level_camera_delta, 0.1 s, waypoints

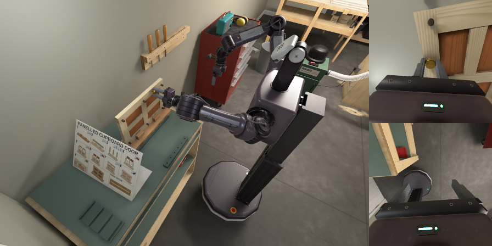R 270 818 1109, 0 100 0, 50 0 87, 110. L -137 760 879, -87 -1 49, -12 97 -20, 27. Base. Camera 1050, 4 76 64, 100 -5 0

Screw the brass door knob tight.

R500500500 L500500500497500502494 B500500500
